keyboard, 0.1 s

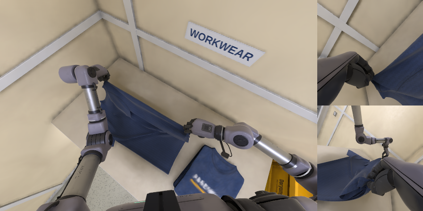R 154 569 75, -32 94 11, -89 -34 30, 0, tips 12 46 121, 21 56 126, 5 58 126, -11 48 122, -29 50 109. L -340 566 396, -22 97 15, -55 0 -83, 0, tips 15 -52 119, 21 -57 124, 5 -55 124, -11 -53 121, -30 -54 109. Base. Camera 763, 0 93 36, 100 0 0

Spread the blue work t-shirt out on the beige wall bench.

R> a2 s2 L> a2 s3 B 2 -3 0.0
